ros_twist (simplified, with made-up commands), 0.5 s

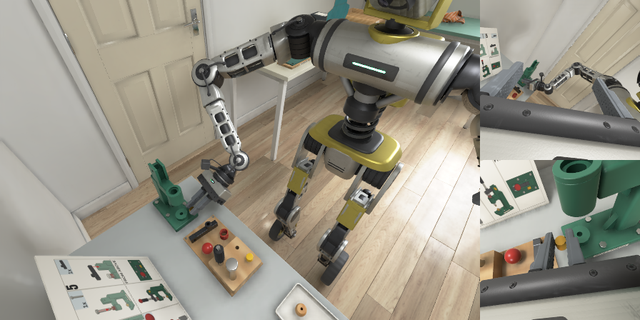R 500 -237 79, 85 -17 -50, -19 -98 0, 18. L 359 226 529, 25 -97 -7, -88 -25 41, 110. Camera 684 157 700, -50 -50 -71, -70 71 -1

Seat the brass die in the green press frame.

right_twist: {linear: {x: 0.041, y: -0.065, z: -0.018}, angular: {x: 0.00, y: 0.00, z: -0.15}}
right_gripper: {position: 0.000}
left_twist: {linear: {x: 0.000, y: 0.000, z: 0.000}, angular: {x: 0.00, y: 0.00, z: 0.00}}
left_gripper: {position: 0.110}
